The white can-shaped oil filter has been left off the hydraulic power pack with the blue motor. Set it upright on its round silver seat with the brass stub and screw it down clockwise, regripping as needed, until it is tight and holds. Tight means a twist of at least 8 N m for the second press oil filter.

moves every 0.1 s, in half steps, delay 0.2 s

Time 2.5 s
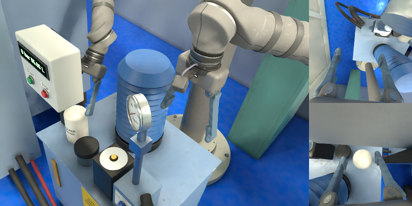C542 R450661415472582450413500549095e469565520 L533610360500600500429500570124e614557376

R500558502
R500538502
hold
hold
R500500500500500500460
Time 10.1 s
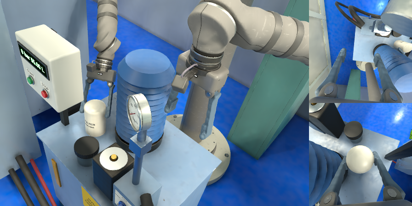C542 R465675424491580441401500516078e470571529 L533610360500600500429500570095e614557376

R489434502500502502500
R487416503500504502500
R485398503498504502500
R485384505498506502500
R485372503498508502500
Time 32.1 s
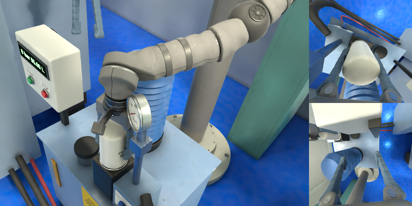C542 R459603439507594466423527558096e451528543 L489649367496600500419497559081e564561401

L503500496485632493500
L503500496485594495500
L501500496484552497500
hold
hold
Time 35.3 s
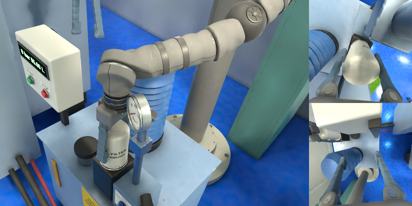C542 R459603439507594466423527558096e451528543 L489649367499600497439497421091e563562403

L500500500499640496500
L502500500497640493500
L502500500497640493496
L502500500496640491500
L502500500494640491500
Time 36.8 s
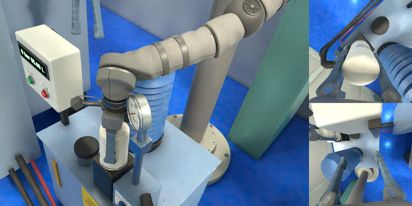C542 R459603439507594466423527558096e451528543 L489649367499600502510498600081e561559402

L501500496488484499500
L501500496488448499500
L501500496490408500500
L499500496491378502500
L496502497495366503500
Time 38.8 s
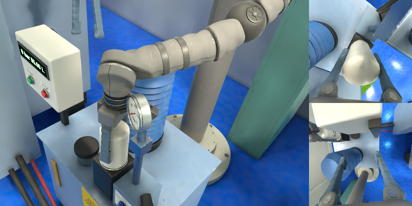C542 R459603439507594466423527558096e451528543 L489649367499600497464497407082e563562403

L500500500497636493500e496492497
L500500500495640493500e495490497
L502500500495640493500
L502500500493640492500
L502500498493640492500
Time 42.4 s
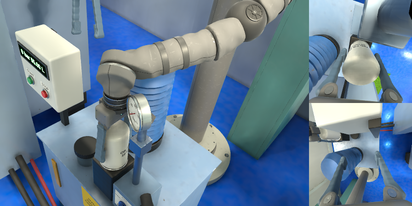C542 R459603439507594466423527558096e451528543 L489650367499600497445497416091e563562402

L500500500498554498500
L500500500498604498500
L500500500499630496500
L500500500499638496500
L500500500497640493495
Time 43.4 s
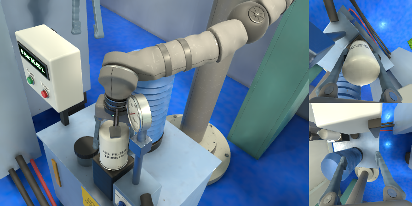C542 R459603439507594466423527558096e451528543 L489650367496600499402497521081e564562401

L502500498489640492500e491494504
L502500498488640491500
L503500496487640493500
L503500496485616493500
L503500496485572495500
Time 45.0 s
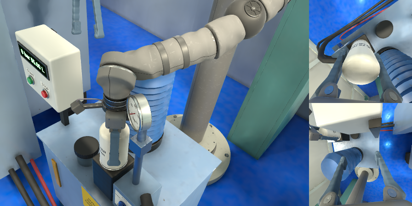C542 R459603439507594466423527558096e451528543 L489650367499600499484501599092e562560402

L498502500501362504500e500498498
L500500500501362504500
L500500500501364504500
L500500500501364504500
L500500502501364504500
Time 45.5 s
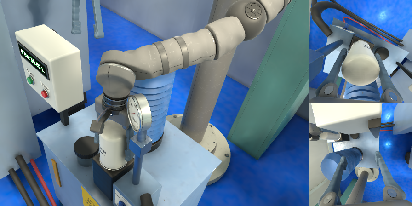C542 R459603439507594466423527558096e451528543 L489650367499600497409501540092e563561402

L500500500501364504500
L500500500501364504500
L500500500501364506500
L500500500501370504486e505502495
L500500500501404504500
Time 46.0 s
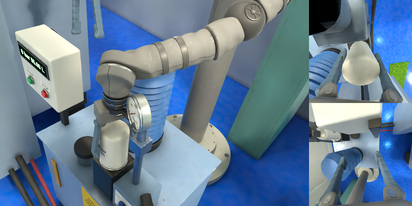C542 R459603439507594466423527558096e451528543 L489650367499600497417498444092e562562403

L500500500500452502500
L500500500500522500500
L500500500498582498500
L500500500499620496500
L500500500497636493500
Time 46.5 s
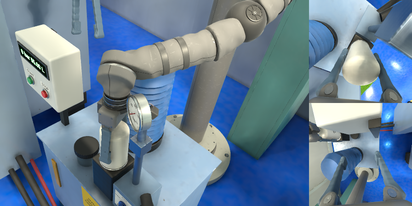C542 R459603439507594466423527558096e451528543 L489650367499600496460496408082e563562402

L502500500497640493495
L502500500497640493500
L502500500496640491500
L502500500494640491500
L502500498492640490500e487488503
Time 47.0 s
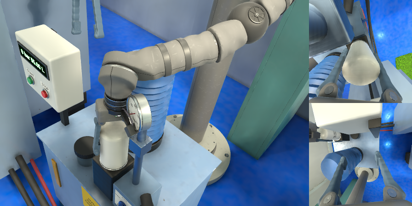C542 R459603439507594466423527558096e451528543 L489650367497600498405496470081e564563402

L502500498492640490500
L502500498490640490500
L502500498488640491500
L503500496488640491500
L503500496485634493500
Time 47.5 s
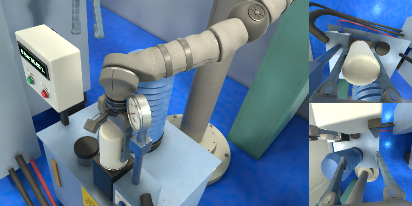C542 R459603439507594466423527558096e451528543 L489650367496600501433496574081e564561401

L503500496485594493500
L501500496485550495500
hold
L501500496484506497500
hold
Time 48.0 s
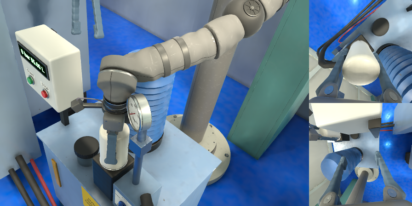C542 R459603439507594466423527558096e451528543 L489650367498600503507497600081e561559403

hold
L501500494484496499511
L501500494484486499500
L501500494486448497500
L501500494486408497500
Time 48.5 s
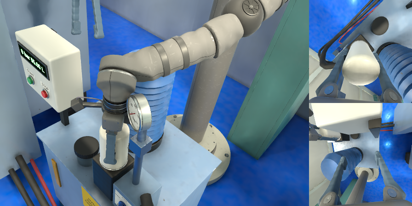C542 R459603439507594466423527558096e451528543 L489650367498600503508497600081e560559403

L497500495489378502500e514508493
L496502499495368503500e509504494
L498500502499364504500
L498500500501364504500
L500500500501362504500
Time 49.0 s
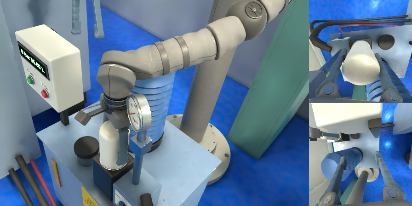C542 R459603439507594466423527558096e451528543 L489650367499600497440502580092e563561402

L502502500501362504500
L500500500501364504500
L500500500501364504500
L500500500501364504500
L500500500501364504500e500500498
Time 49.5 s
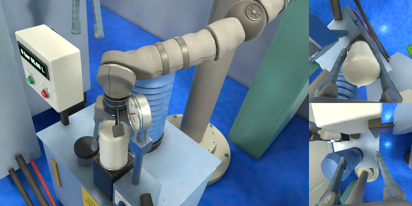C542 R459603439507594466423527558096e451528543 L489650367499600497400499491092e563562402

L500500500501364504500e500498498
L498500500501370504486
L500500500501404504500
L500500500500452502500
L500500500500522500500
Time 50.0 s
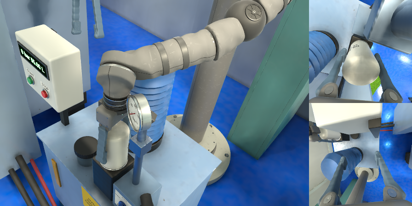C542 R459603439507594466423527558096e451528543 L489650367499600497452497412092e563562403

L500500500498582498500
L500500500499620496500
L500500500497636493500
L500500500497640493495
L500500500497640493500
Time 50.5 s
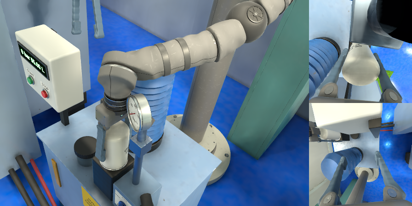C542 R459603439507594466423527558096e451528543 L489650367498600497425496434082e564562402

L502500500495640493500e492490500
L502500500494640491500e490488500
L502500500492640490500
L502500500492640490500
L502500498490640490500
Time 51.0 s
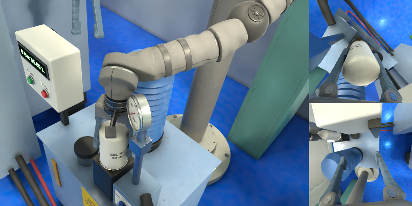C542 R459603439507594466423527558096e451528543 L489650367496600499405497531081e564562401

L504500499489640492500
L504500499488640491500
L503500496485634493500
L503500496485594493500
L503500496485550495500
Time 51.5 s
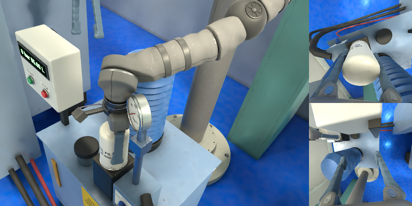C542 R459603439507594466423527558096e451528543 L489650367496600502468497595081e562560402

hold
L503500495484506497500
hold
hold
hold
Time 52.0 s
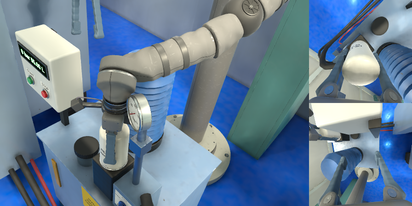C542 R459603439507594466423527558096e451528543 L489650367498600503509497600081e560559403

L503500495484496497511
L503500495484484497500
L503500495486448497500
L499500496488406499500
L496502497493378503500e507504495
L496500499497368504500
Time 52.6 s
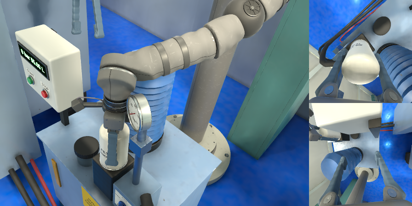C542 R459603439507594466423527558096e451528543 L490650367499600500500500600092e562560403

L498500500499364504500
L500500500501364504500
L500500502501364504500
L500500500501364506500
L500500500501362506500
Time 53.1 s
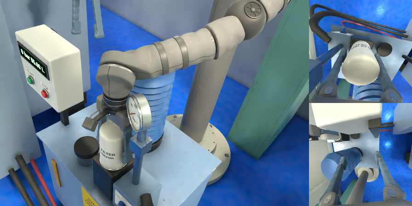C542 R459603439507594466423527558096e451528543 L489650367499600497419501558092e562561402

L500500500501362504500e502500498
L500500500501364504500e498496500
L498500500501364504500
L500500500503364505500
L500500500501370504486
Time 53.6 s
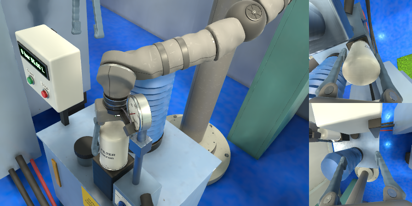C542 R459603439507594466423527558096e451528543 L489650367499600496408498462092e563562402

L500500500501404504500
L500500500500452502500
L500500500500524500500
L500500500498582498500
L500500500499620496500
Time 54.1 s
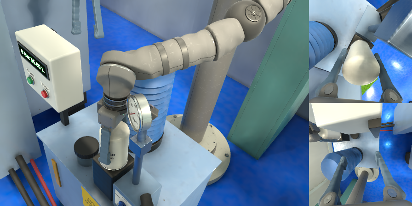C542 R459603439507594466423527558096e451528543 L489650367499600497463496407082e563562403

L500500500497636493495
L500500500497648493500
L502498500497664495500e504494493
L503498496499676496500
L504498493499672496506
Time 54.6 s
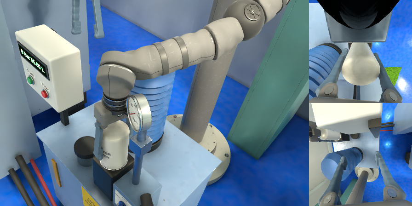C542 R459603439507594466423527558096e451528543 L489650367499600497416498446083e562562404

L502496492499672496500
L500496498497674495504
L502496502497672495500
L502496502498670498500
L500496500499666496500
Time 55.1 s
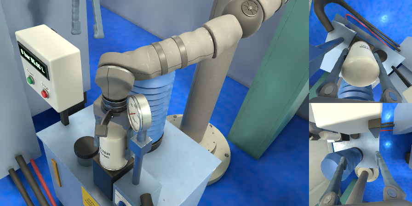C542 R459603439507594466423527558096e451528543 L489651366500600498412501547082e560560404

L500496500499654496506
L502496500499624496500
hold
L502494500498548498504
hold
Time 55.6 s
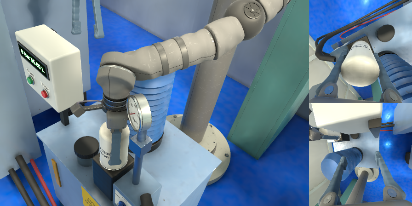C542 R459603439507594466423527558096e451528543 L489651367499600497481503598083e562561403

hold
hold
hold
hold
L500494500498518498513
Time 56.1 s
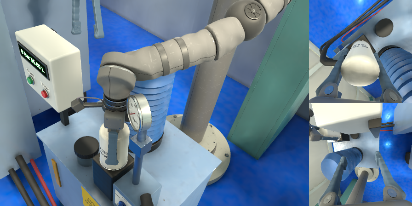C542 R459603439507594466423527558096e451528543 L489651367499600497500503600081e563561402

L500494500498508498500
L500494500500472500500e499492496
L500494500500432500500
L502500500502398502500
L502502500502384502500
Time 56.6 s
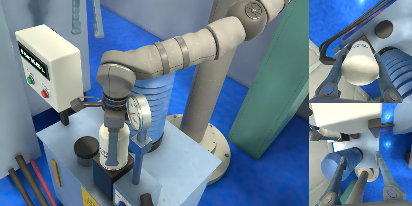C542 R459603439507594466423527558096e451528543 L489650367498600497491503600094e563561402

L502502500501380504500
L502502500501378504500
L502502500501378504500
L500502498499382504500
L498516491493412505500
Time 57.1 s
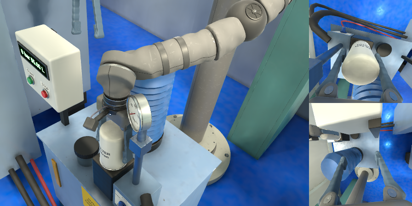C542 R459603439507594466423527558096e451528543 L489650367499600497418501558094e563561402

L497532485483446505500
L498540481479472504500
L497538483479484502460
L499534487485492501460
L499532494492496500460
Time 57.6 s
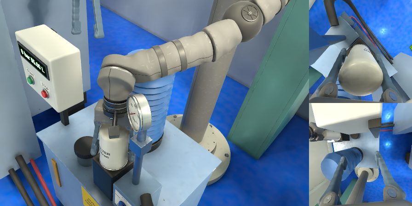C542 R459603439507594466423527558096e451528543 L489655364499599487400500510094e562563404

L500522498498500502500
L502520500500504500500
L500520502500514500490
L498520502500526500490
R498502498 L497520504500538500490
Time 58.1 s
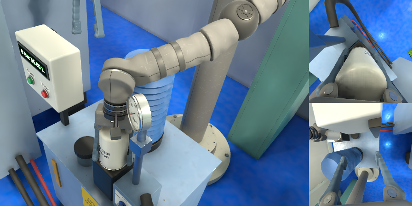C542 R459603439507594466423527558096e451528543 L489658363499598483400500507081e560564407

L495520503500550500490e517508489
L493520503500562500500
L491520504500574500500
L491520502500576500500
L491520502500576500500
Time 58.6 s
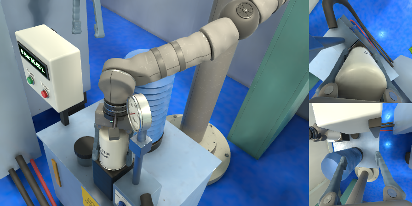C542 R459603439507594466423527558096e451528543 L489658363498599483401500514081e560563407

L493520503500576500500
L493520503502574500500
L500506500504496499500
L498504500502496498490
L498504500502496498490
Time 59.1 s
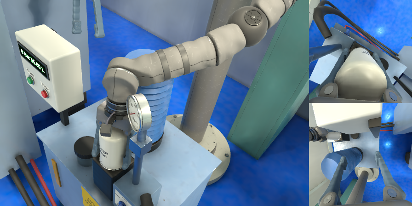C542 R459603439507594466423527558096e451528543 L488657363493598480407501536080e565566403

R500500500 L496504501502498498490
hold
hold
L500502502
R498502498
L502500502502498498514
